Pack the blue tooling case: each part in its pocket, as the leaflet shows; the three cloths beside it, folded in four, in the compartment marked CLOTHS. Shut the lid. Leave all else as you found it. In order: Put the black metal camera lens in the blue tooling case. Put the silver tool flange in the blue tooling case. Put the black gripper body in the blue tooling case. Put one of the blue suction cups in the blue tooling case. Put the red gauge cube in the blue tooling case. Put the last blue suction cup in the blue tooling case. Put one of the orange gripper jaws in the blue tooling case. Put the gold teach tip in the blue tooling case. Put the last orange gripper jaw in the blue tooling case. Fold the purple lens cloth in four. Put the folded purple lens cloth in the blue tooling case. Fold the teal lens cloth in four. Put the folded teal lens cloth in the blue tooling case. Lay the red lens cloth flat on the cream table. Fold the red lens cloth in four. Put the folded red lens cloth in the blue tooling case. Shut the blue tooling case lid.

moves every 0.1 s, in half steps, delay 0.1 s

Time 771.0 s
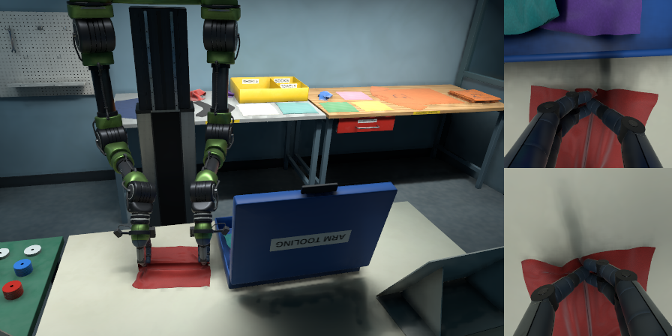C526 R416709497500600501493499600000t500493645i512502646m488502646e370637586 L465709500500600501508501400000t500507645i512496646m488499646e471636602

R501458502 L499458503
R499456503 L499456503
R500450500 L499450503
R500446500500498500500 L499446503500498500500
R502442499 L499442503
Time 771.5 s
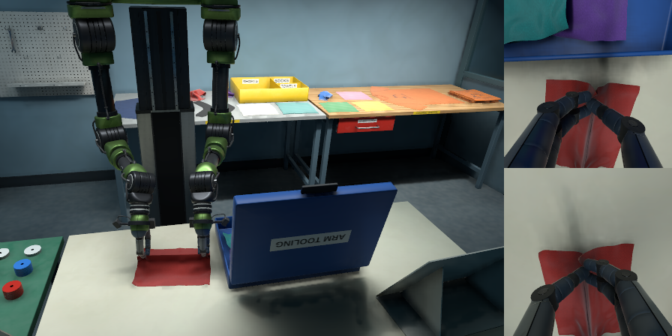C526 R416700497500600500493500600000t500493645i512502646m488502646e370637588 L465699501500600500508500400000t500507645i512496646m488499646e471636604

R500440500 L498440505500496500500
R502438499500496500500 L498438505500496500500
R504438498498494501500 L499438507500494500500
R511442495496492502500 L504442514500490500500
R518448492493488503500 L509448520497482499500
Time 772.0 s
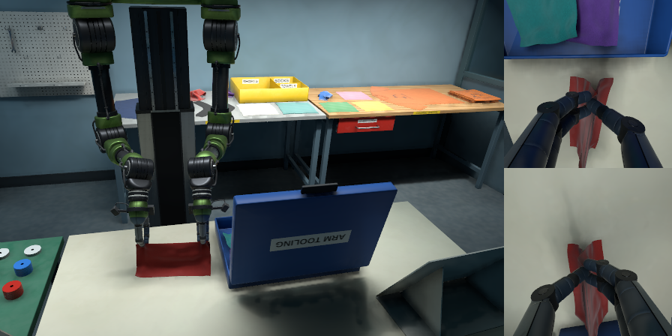C526 R417687497500600500490500600000t500493645i512502646m488502646e370637588 L465687501500600500511500401000t500507645i512496646m488499646e471636605

R525456487489484505500 L516456530495474498500
R532464483485480507500 L519464538493468499500
R538474481484478507500 L519474542493464499500
R539480480484476507500 L515482544492460497500
R539488478484476507500 L510488542494458496500
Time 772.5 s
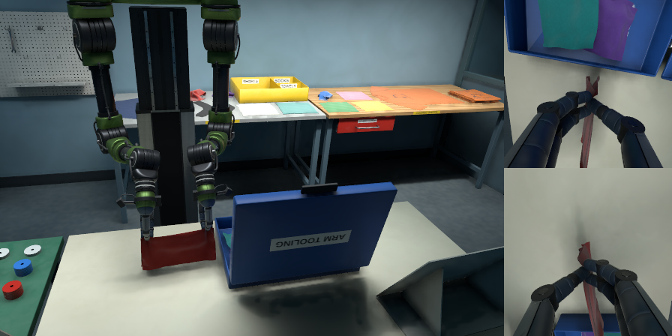C526 R423679493496599490477508597000t500493645i512502646m488502646e372637586 L468679508501600495532495405000t500507645i512496646m488499646e472637611

R536494477484478507500t500529481 L505494540494458496500
R534498478485480507500 L499498538494458496500
R532500479485480507500 L497502537494458496500
R530502484487482506500 L494502536496458495500
R528502485487482506500 L493504534496458495500
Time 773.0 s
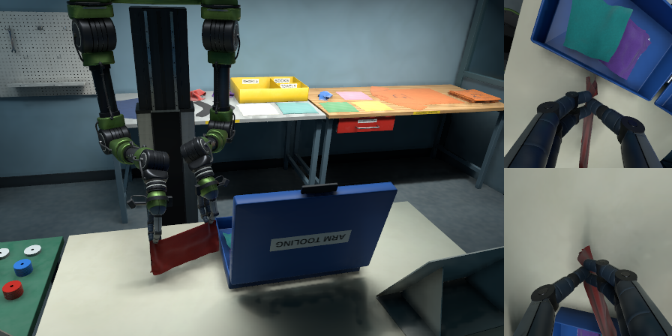C526 R430678488493597479462517591000t500493645i512502646m488502646e374636583 L469678516505599491559490420000t500506645i512496646m488499646e472637618

R531504486487484506500 L492504530498460495500
R535506485485484507500 L493506527498466495500
R531506486487486506500 L494504520498474496500
R522504490491490504500 L496502515499482498500
R511502495495494502500 L498500510
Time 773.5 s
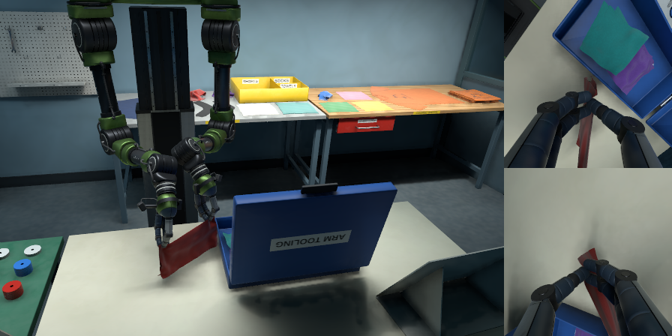C526 R437679484492595469451523584000t500494645i512502646m488502646e377635582 L468679521511599491577486437000t500506645i512496646m488499646e473637619

hold
hold
R497498499
hold
hold
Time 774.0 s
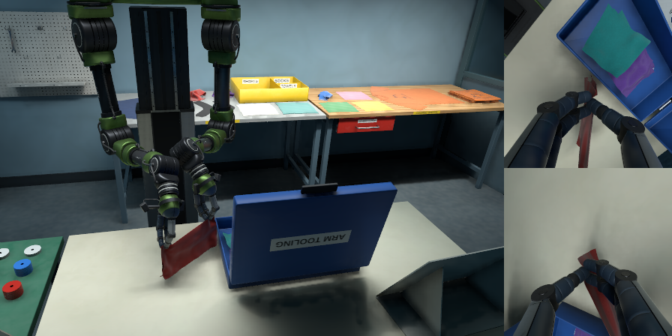C526 R439679484491594468449524583000t500494645i512502646m488502646e377635581 L468679522511599492578486440000t500506645i512496646m488499646e473637619

hold
hold
hold
hold
hold
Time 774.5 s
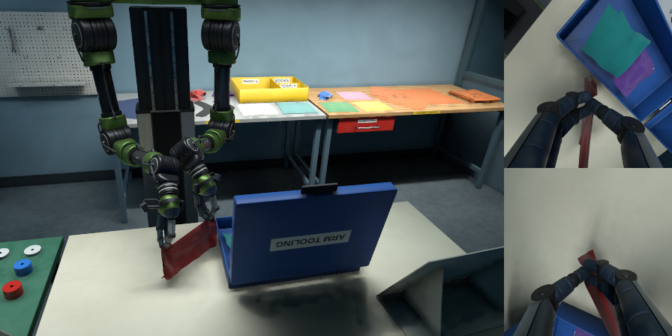C526 R439679484492594468449524583000t500494645i512502646m488502646e377635581 L468679522511599492578486440000t500506645i512496646m488499646e473637619

hold
hold
R495508502497500499500 L498510505499500498500
R492518506 L494518507498500496500
R485528511497500497500 L488528512496500495500
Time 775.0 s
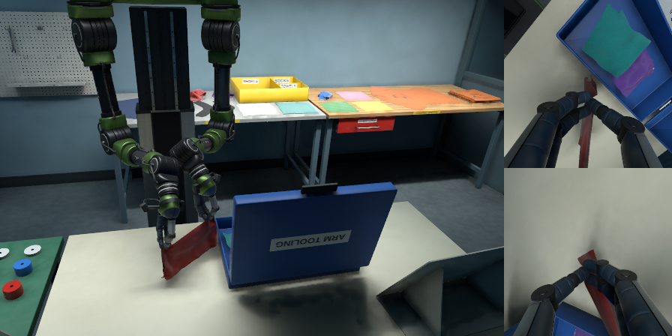C526 R439680484492594467449524582000t500494645i512502646m488502646e377635581 L467680522512599491579486440000t500506645i512496646m488499646e473637619

R479530516497502497500 L481530517495500494500
R470532520 L473532523495500494500
R467530524497500497500 L468532527495500494500
R463532525 L467532530
R464532527497500499500 L467534530498500496500
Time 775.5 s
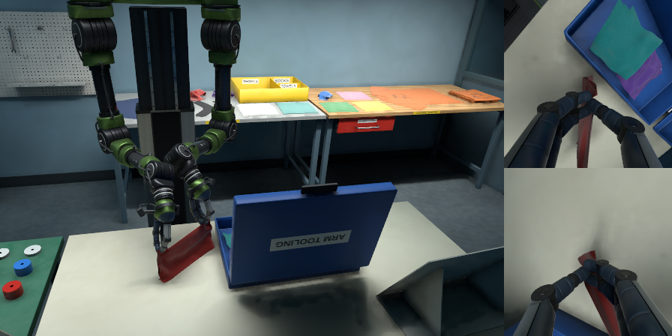C526 R433687488494594465449527582000t500494645i512502646m488502646e372637587 L462687526516598487578479441000t500506645i512496646m488499646e474637622

R464534527497500499500 L467536530498500496500
R464536527 L467538528
R463538525 L467540528498500496500
R463538525499500498500 L467540528
R463538525 L467540530498500496500
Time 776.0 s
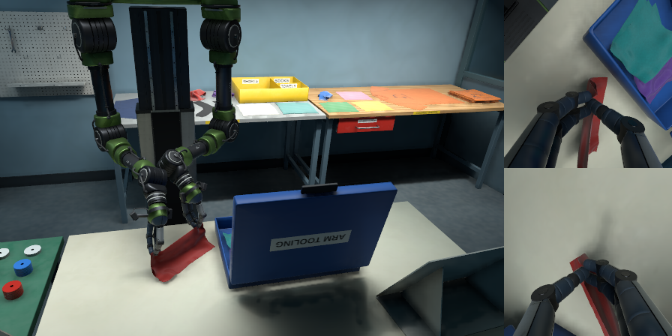C526 R427694493495593464449528581000t500494645i512502646m488502646e367637593 L456694530519597486577477441000t500506645i512496646m488499646e475637623

R464538527497500497500 L467538530
R464540527 L467538530498502496500
R464538527498498496500 L467538530
R464536527 L467538530498500496500
R464534527 L467536530
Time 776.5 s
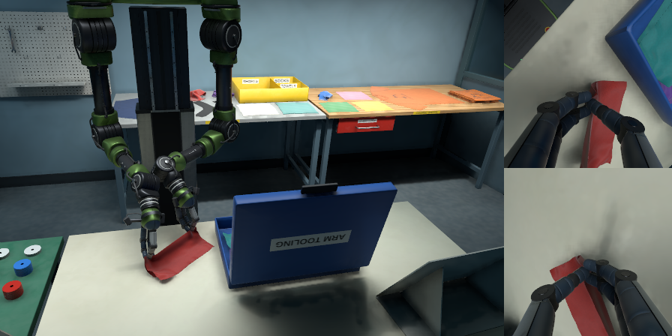C526 R420702498497593463449530580000t500494645i512502646m488502646e362637599 L449702536521596484577474441000t500506645i512496646m488499646e475637623

R464530527499500498500 L467532528499500498500
R463524525497500497500 L468528527499500498500
R467516524498500496500 L472522526499500498500
R473510519498500496500 L476516524499500498500
R482506514 L484510518
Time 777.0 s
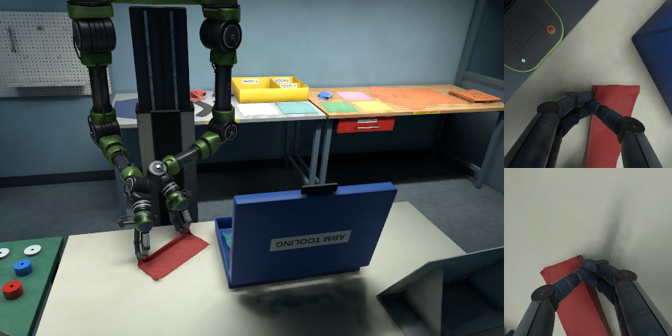C526 R413708503499593463449532580000t500494645i512502646m488502646e358636605 L442708541523596482576471442000t500506645i512496646m488499646e474637621

hold
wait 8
Rt500528482i500477486m500478486 Lt500473482i500522487m500522486
Rt500517490i500488493m500489493 Lt500484490i500511493m500511493
Rt500498498i500506498m500506498 Lt500502498i500495498m500493498
Rt500487501i500516500m500515500 Lt500513501i500486500m500483500
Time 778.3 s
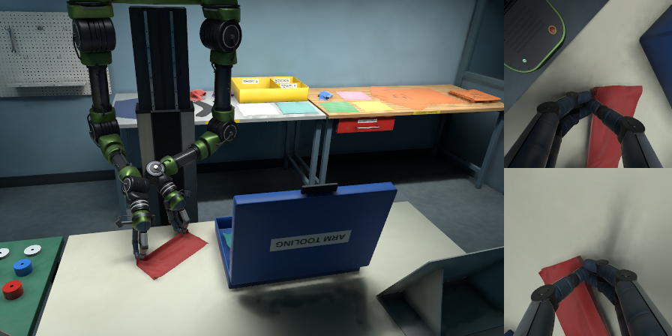C526 R412708504500593462449532580000t500494645i512502646m488503646e357636607 L441709542523596482576471442000t500506644i512496646m488499646e474637620

Rt500485502i500517501m500516501 Lt500515502i500485501m500482501
hold
Rt500496501i500505501m500505501 Lt500505501i500496501m500495501
Rm500501500 Lt500501500
Ri500499500 Lm500501500
